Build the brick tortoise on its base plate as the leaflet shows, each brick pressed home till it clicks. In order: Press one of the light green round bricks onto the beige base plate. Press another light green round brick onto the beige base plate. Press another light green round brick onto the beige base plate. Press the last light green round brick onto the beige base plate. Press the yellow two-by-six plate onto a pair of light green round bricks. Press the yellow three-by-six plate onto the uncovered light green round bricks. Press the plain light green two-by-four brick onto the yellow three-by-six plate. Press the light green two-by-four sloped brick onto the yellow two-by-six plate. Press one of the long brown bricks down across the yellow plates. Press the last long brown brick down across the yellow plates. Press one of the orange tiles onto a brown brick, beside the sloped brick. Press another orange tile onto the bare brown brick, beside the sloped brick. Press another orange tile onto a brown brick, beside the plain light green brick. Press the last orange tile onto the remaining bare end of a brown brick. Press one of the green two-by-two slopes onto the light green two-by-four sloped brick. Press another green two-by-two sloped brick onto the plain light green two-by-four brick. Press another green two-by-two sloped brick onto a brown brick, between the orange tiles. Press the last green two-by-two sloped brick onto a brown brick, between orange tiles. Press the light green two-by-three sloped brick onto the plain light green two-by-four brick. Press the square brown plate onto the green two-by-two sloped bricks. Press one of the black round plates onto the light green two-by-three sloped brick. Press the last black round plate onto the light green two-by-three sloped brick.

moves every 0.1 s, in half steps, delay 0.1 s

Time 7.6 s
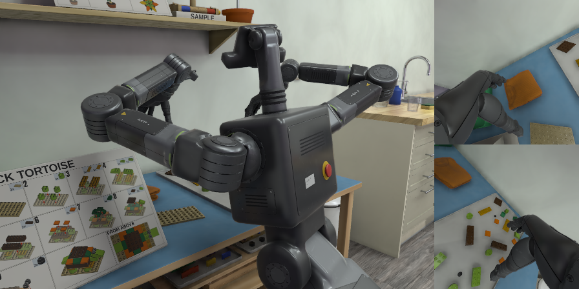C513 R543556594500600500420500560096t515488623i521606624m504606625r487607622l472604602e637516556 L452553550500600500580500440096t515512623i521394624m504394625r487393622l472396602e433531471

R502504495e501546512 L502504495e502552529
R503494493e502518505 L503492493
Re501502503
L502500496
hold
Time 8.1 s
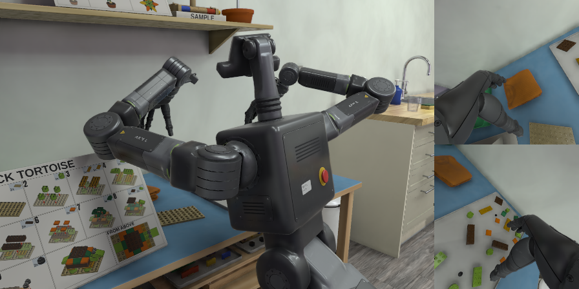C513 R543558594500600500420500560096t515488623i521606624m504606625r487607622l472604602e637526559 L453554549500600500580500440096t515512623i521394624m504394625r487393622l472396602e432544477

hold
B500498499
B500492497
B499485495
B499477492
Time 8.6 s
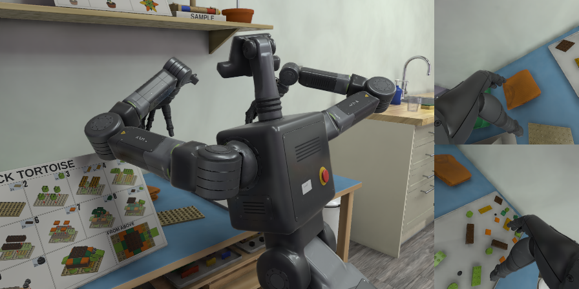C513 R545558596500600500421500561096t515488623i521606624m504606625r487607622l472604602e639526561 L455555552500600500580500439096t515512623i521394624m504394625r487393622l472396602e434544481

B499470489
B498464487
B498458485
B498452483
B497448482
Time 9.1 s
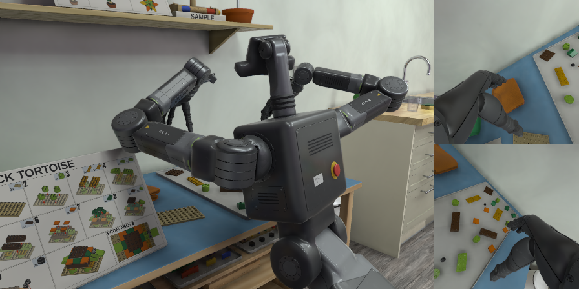C513 R563558610500600500423500564096t515488623i521606624m504606625r487607622l472604602e652526569 L470555570500600500577500436096t515512623i521394624m504394625r487393622l472396602e445544497

B497444480
B497441479
B496438478
B496436477
B496435476
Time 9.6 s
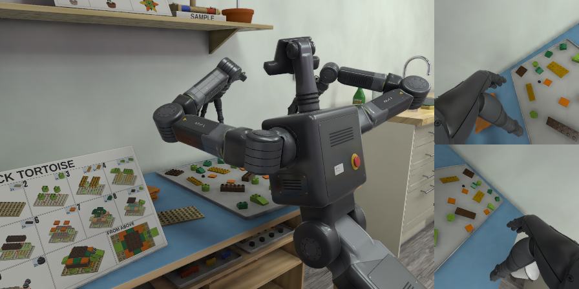C513 R594558632500600500428500570096t515488623i521606624m504606625r487607622l472604602e680526583 L499555600500600500572500430096t515512623i521394624m504394625r487393622l472396602e467544527

B497435477
B497436478
B496437478
B496440478
B497443479
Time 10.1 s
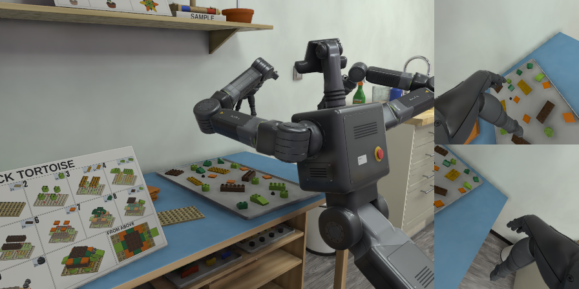C513 R631558654500600500435500576096t515488623i521606624m504606625r487607622l472604602e712526598 L534555629500600500565500424096t515512623i521394624m504394625r487393622l472396602e496544560

B497446481
B498451483
B498457485
B498463486
B498469489
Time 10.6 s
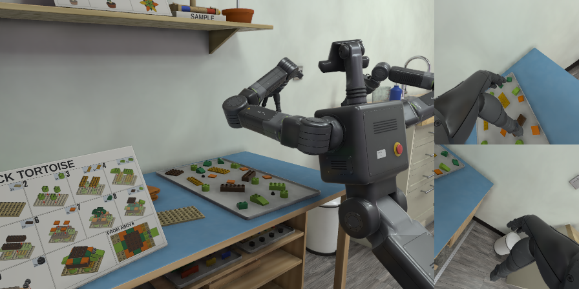C513 R661558668500600500440500580096t515488623i521606624m504606625r487607622l472604602e739526607 L562555650500600500560500420096t515512623i521394624m504394625r487393622l472396602e520544584

B499477491
B499484494
B500490496
hold
hold
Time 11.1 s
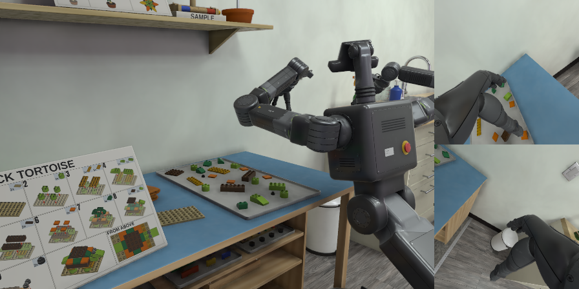C513 R672558672500600500442500581096t515488623i521606624m504606625r487607622l472604602e750526611 L573555657500600500558500419096t515512623i521394624m504394625r487393622l472396602e531544594

hold
hold
hold
hold
hold
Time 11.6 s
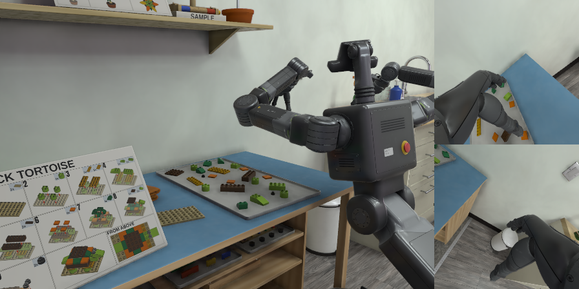C513 R672558672500600500442500581096t515488623i521606624m504606625r487607622l472604602e750526611 L572555657500600500558500419096t515512623i521394624m504394625r487393622l472396602e531544595

hold
hold
E512499
E535496
E567492
E600489
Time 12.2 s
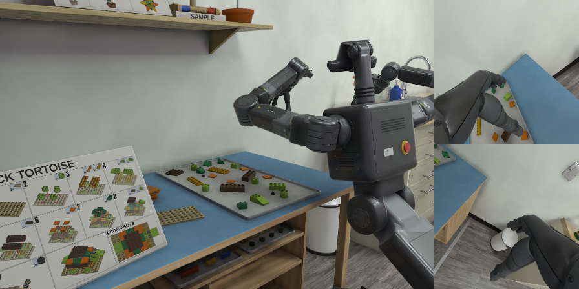C513 R672558672500600500442500581096t515488623i521606624m504606625r487607622l472604602e750526611 L572555657500600500558500419096t515512623i521394624m504394625r487393622l472396602e531544595

E627486
E645484
E651483
E646484
E630486
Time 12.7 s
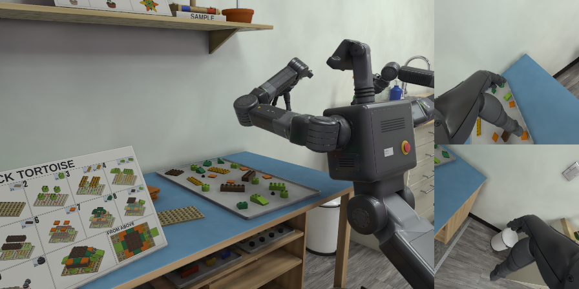C513 R672558672500600500442500581096t515488623i521606624m504606625r487607622l472604602e750526611 L572555657500600500558500419096t515512623i521394624m504394625r487393622l472396602e531544595

E605489
E570492
hold
hold
hold
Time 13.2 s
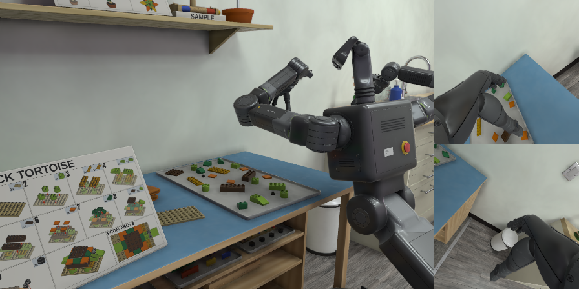C513 R672558672500600500442500581096t515488623i521606624m504606625r487607622l472604602e751526611 L572555657500600500558500419096t515512623i521394624m504394625r487393622l472396602e531544595

hold
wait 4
Li501500500r500508501l500501501
Li502500500m501500500r500538496l502520507
Lm502500500r502563471l505552499
Li502500500r502555450l507563472
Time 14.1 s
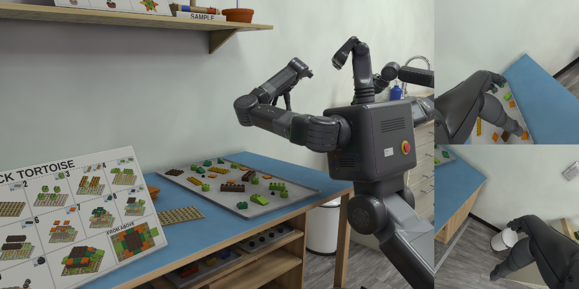C513 R672558672500600500442500581096t515488623i521606624m504606625r487607622l472604602e751526611 L572555657500600500558500419096t515512623i522395624m504394625r487417622l473407607e531544595

Lr502529451l505543453
Lr501506471l502516460
Ll500501483
Lr501499497l501500497
L493504496500504500500t500495501i500509501m500506500r500500498l501499497
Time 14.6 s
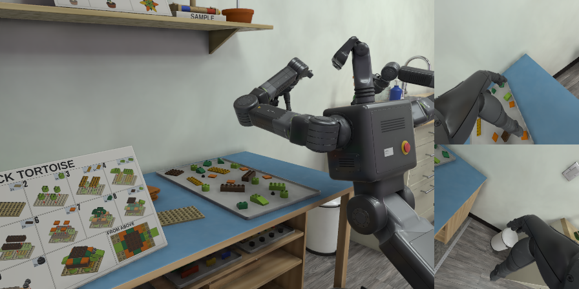C513 R672558672500600500442500581096t515488623i521606624m504606625r487607622l472604602e751526611 L572555657500600500558500419096t515512623i524395624m506394625r490460568l478462563e531544595

L478512493500510500500t500489501i500514501m500511500e474498475
L458526489500518500500t500489501i500514500m500512500r500500499e452494454
L445536484500524500500t500487500i500511500m500512500l500500499e438500437
L436546480500530500500t500487500i500512500m500512500e434524429
L432552475500536498500t500487500i500513500m500512500e438544426
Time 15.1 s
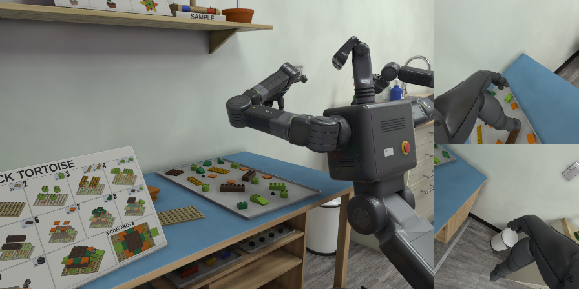C513 R672558672500600500442500581096t515488623i521606624m504606625r487607622l472604602e750526611 L564561655500600500547500412073t515498624i524412625m506408625r490460566l479461560e523544587

L433556470500538500500t500487500i500510500m500512500
L438558465502540500500t500495500m500505500
L443558460502540500500t500497500m500505500
L451558456500538500500t500497500m500503500e467562419
L456558451500538500500t500492499i500505499m500505499r500500499l500500499
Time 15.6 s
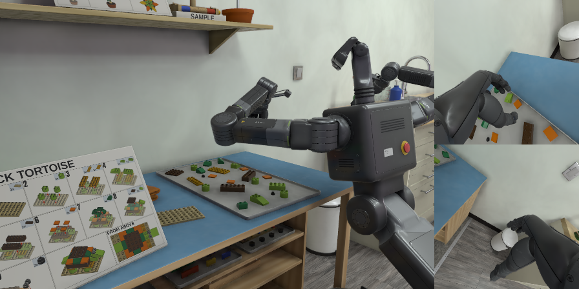C513 R672558672500600500442500581096t515488623i521606624m504606625r487607622l472604602e750526611 L549575648500600500516500401048t515485624i524424625m506421625r490460566l479461560e510556568

L463558449500540500500t500499500i500501500m500502500r500500501
L468560444500540500500t500494499i500503499m500504499r499500500
L476558440500540500500t500502500i500497500m501499500r500500501
L481558435500538498500
L486558431500538498500t500503501
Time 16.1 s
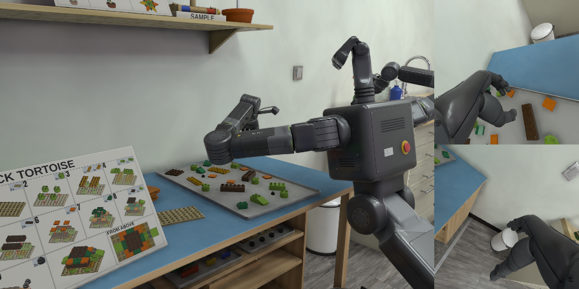C513 R672558672500600500442500581096t515488623i521606624m504606625r487607622l472604602e751526611 L541590635500600500483500402040t515480624i524426625m506425625r490460566l478461559e504568547

L494558430500538500500
L499556426500538500500
L504552429500536500500
L508546439500530500500
L507542453500522500500
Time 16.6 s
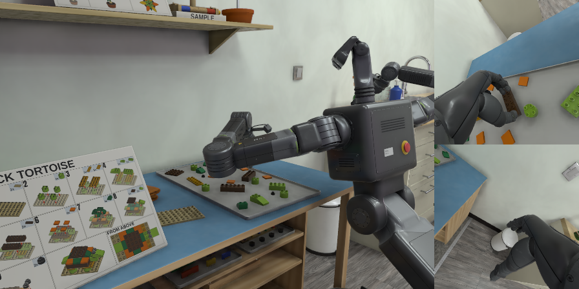C513 R672558672500600500442500581096t515488623i521606624m504606625r487607622l472604602e751526611 L540604618500600501453500412044t515483625i524424625m507424625r490460566l478461559e504573527

L507536468500514500500
L504526481498508500500
hold
hold
hold
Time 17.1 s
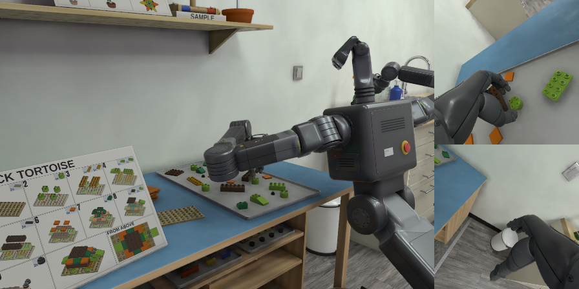C513 R672558672500600500442500581096t515488623i521606624m504606625r487607622l472604602e751526611 L542610612500600500445500416044t515483625i524424625m507424625r490460566l478461559e505574520

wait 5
L499514502501500498500
L499530502
L499538502
L500532500t500496500i500502501m500502501
L500520500t500494500i500504501m500504501
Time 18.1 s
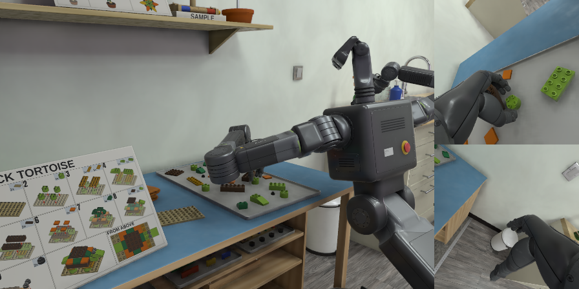C513 R672558672500600500442500581096t515488623i521606624m504606625r487607622l472604602e751526611 L542616612501600500445501416044t515483625i524424625m507424625r490460566l478461559e506575519

L500510500m500505500
Lt500495500i500506500m500506500
Lt500495500i500507500m500506500
Lt500495500i500507500m500505500
Lt500495500i500507500m500506500
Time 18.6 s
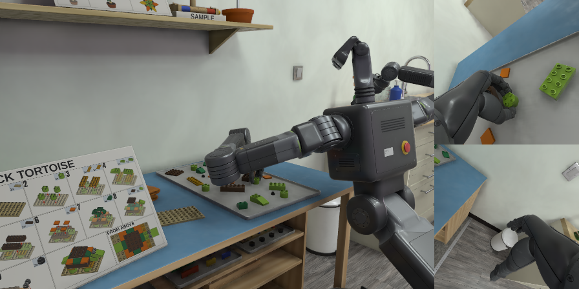C513 R672558672500600500442500581096t515488623i521606624m504606625r487607622l472604602e751526611 L542618612501600500445501416029t515475625i524431626m507431626r490460566l478461559e506576519

Lt500500499i500501500m500506500
L500496498i500500499m500503500
L500492498t501487497i499508498m499504498r500500499
L500486500t502475493i498513496m499507496r500500497l501500497
L500474500m499508496
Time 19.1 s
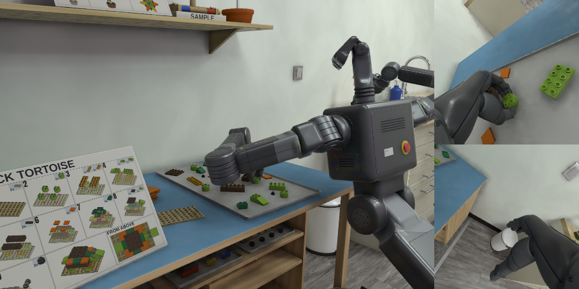C513 R672558672500600500442500581096t515488623i521606624m504606625r487607622l472604602e751526611 L542617612501600500445501416025t515475624i524434626m506435626r490460566l478461559e506576519

L497460497i498513496r500500497
L481448482500504500500r500500497l501499498
L463448464500508500500t503479494r500500497l501499498
L438464438500514500500r500500497l500500498
L420482420500518500500r500500497l500500498
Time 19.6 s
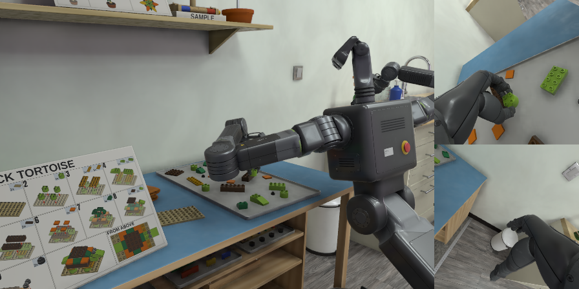C513 R672558672500600500442500581096t515488623i521606624m504606625r487607622l472604602e751526611 L537607608500600501442501418023t514473624i524434626m506436625r490460561l479460555e506572516

L412496412498520500500t503477493i498514496m500508497l500500498
L409498410498520500500t503475491i497516495m500509496r500499497l500499498
L412500412500520500500t504472491i497517495m500511496l500499498
L411498410500520500500t504471489i497518494m500511495
L412500412500522500500r499499499l500499499
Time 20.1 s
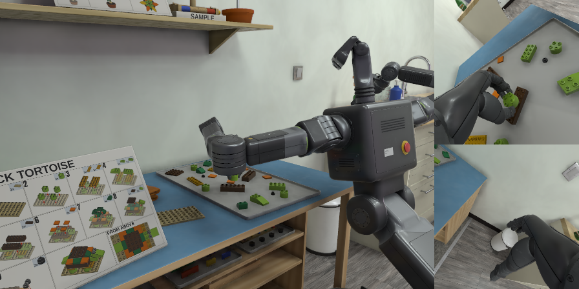C513 R672558672500600500442500581096t515488623i521606624m504606625r487607622l472604602e751526611 L516606586501600501430501429023t515473624i524434626m506436625r491459557l479459552e510562498

L412500412498522500500
L412500414498522500500
L412500412498520500500t504472490m500511496r500498499
L412498412500520500500
L411500410498522500500
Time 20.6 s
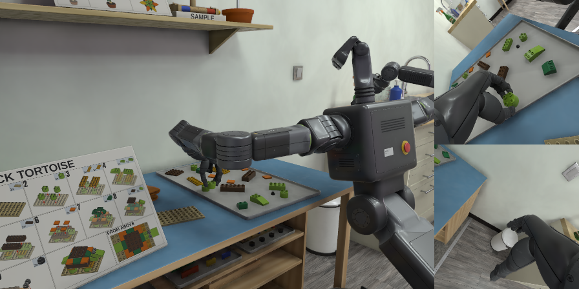C513 R672558672500600500442500581096t515488623i521606624m504606625r487607622l472604602e751526611 L494606564501600500418501442022t515472624i525434626m506436625r490458556l478458551e513556491

L414500413498522500500
L417506419498520500500
L429516433499516502500
L447530451499512502500
L471536472498508500500e493512516
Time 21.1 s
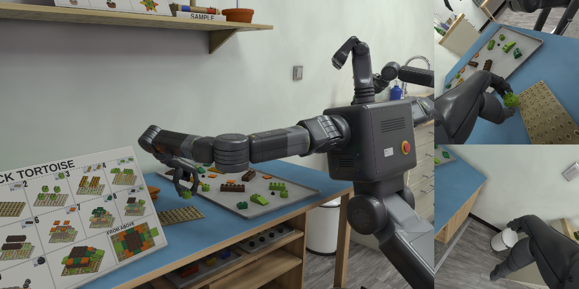C513 R672558672500600500442500581096t515488623i521606624m504606625r487607622l472604602e751526611 L474608545501600501410501455022t515472624i526434626m506436625r490457556l478458551e512559493

L489536490498504500500e496506509
L498522500
Li496519494
hold
hold
hold
